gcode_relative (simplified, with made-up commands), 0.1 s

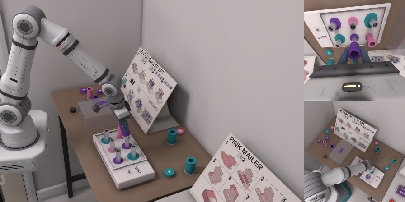R 506 -87 164, 22 6 -97, -26 96 0, 37. Base. Camera 349 -1252 1085, 19 81 -56, 98 -19 5

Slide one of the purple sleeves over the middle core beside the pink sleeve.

G91 G1 X1.0 Y0.5 Z-4.3 A0.0 B0.0 C0.0 S26.8
